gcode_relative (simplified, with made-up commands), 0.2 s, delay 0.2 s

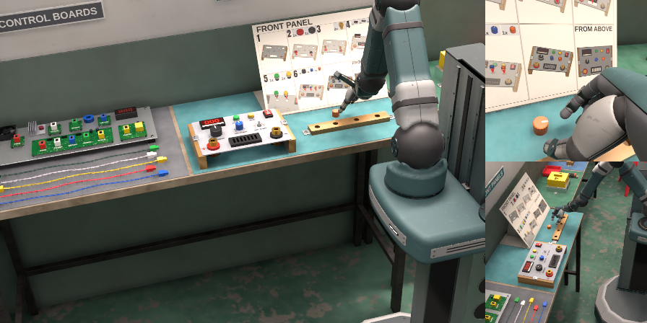R 16 -571 56, 39 -36 -85, -68 -73 -1, 20, tips 15 23 125, 15 71 125, 6 43 74. Base. Camera 698 1176 1117, -16 -81 -56, -97 23 -6

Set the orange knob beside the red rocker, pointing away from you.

G4 P0
